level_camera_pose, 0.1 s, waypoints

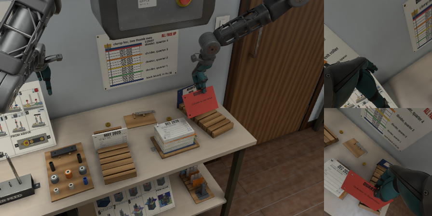R 178 694 1021, 24 89 -39, -39 45 80, 0, tips 15 41 124, 23 53 125, 6 53 125, -10 42 56. L -463 620 955, 0 100 0, 39 0 -92, 96, tips 15 12 123, 21 -106 124, 4 -106 125, -13 -107 122. Base. Camera 915, 0 61 79, 100 0 0
R545673505524589461461545580000t500500500i500500500m500500500r500500500 L384655489500600500539500408096t500500500i500500500m500500500r500500500 B500500500

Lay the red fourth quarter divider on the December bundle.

R538675502531580448468560573000t503521491i498489496m499490495r500499500
